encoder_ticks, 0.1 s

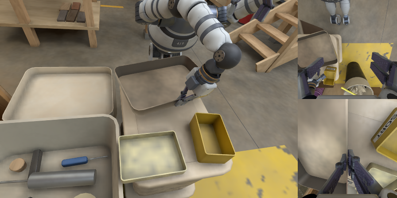R joints 150 -14 2 46 -6 -87 87, 532 -148 825, -16 -25 -95, 94 25 -22, 2. L joints 165 24 92 83 -46 -114 69, 344 101 1066, 0 0 -100, 0 100 0, 120. Torso joints 339. Camera 890 -392 1251, -65 21 -73, 18 98 12
3749,1885,2068,2573,1979,1054,3042,2,3929,2326,3093,2990,1519,749,2832,120,339

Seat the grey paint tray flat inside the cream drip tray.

3801,1923,2053,2685,1968,1106,3015,0,3929,2325,3093,2990,1520,749,2833,120,339
